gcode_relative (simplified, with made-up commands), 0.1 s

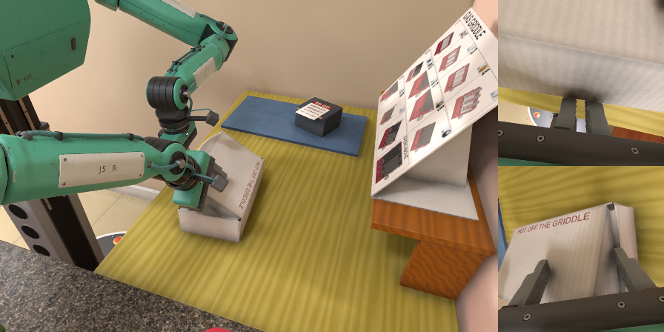R 554 -88 111, 25 54 -80, 3 -83 -55, 81. L 441 -6 94, 9 0 -100, 2 -100 0, 12. Base. Camera 771 -601 617, -21 76 -61, 96 27 0

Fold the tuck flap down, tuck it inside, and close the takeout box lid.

T1 G91 G1 X0.2 Y-1.2 Z0.9 A1.6 B-0.1 C0.0 S80.2
T2 G91 G1 X7.6 Y-0.1 Z-0.8 A0.1 B1.6 C0.0 S11.8
